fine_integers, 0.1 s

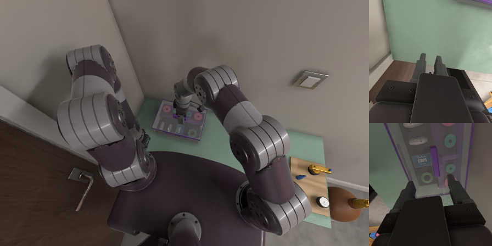R 406 128 955, 1 0 -100, 100 -1 1, 75. L 204 282 927, 0 0 -100, -1 -100 0, 22. Base. Camera 2 19 1723, 42 11 -90, 25 -97 0
40604,12822,95456,22289,22115,125,7461,20409,28200,92657,31372,-183,17,2232,0,0,0

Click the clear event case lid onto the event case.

38052,9461,96632,22334,22103,-40,7461,20416,28180,92667,31380,-184,27,2232,-4,-1,-3
